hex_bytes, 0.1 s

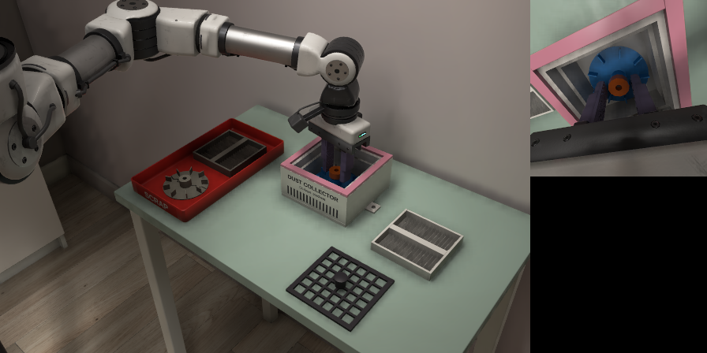R 105 622 821, -1 100 0, -63 0 78, 35. Base. Camera 674, -3 61 79, 100 5 0

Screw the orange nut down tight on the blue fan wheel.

800800800805805581AE7800800800
